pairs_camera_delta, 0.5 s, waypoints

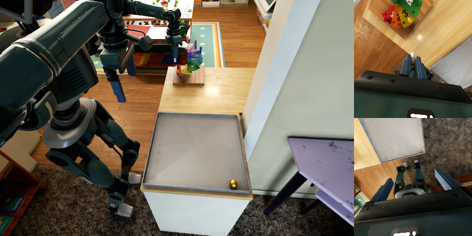R -142 -97 549, 4 68 74, -10 74 -67, 110. L -12 -356 1081, 3 68 73, 39 67 -63, 12. Base. Camera 801, -4 -68 -74

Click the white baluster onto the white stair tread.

R: position x=+0 y=+0 z=+0 | L: position x=+24 y=-129 z=+70 rotation rx=-0.4 ry=-15.7 rz=-17.3 grip=-12 | base forward=+0 left=+0 turn_left=+0.0
